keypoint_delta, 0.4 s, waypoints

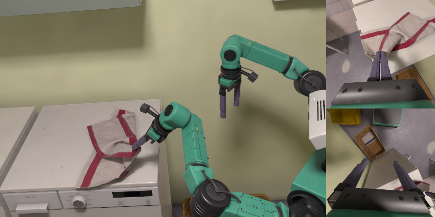R 183 745 1076, 0 100 0, -64 0 -76, 80. L -163 809 978, -67 71 24, 34 0 94, 2. Camera 1799, -5 56 83, 100 8 0

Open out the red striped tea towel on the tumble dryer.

R500500500499500500499500500 L547541475544538480547538488
